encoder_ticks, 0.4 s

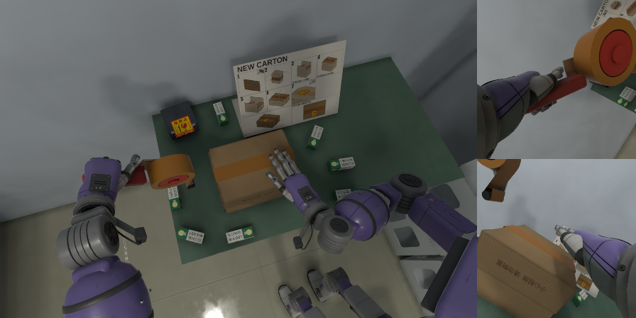R joints 77 11 -75 118 -5 -104 78, 482 74 220, 44 6 -90, 90 -4 44, 30, tips 56 104 74, 27 144 97, 4 153 102, -18 142 101. L joints 134 68 -99 71 94 -46 -33, 634 481 403, 42 30 -86, -84 48 -25, 0, tips 64 -96 79, 21 -35 74, 5 -36 68, -12 -39 62. Torso joints 464. Base. Camera 351 280 987, 32 -15 -94, -41 -91 0
2920,2172,1192,3396,1989,862,2932,30,56,104,74,27,144,97,4,153,102,-18,142,101,3575,2822,921,2860,3121,1526,1675,0,64,-96,79,21,-35,74,5,-36,68,-12,-39,62,464,0,0,2048

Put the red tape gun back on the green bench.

2919,2172,1192,3396,1988,862,2933,93,72,14,114,21,132,106,4,137,109,-14,138,103,3574,2821,924,2856,3130,1522,1674,0,64,-95,80,22,-37,67,5,-40,60,-12,-41,58,464,0,0,2048
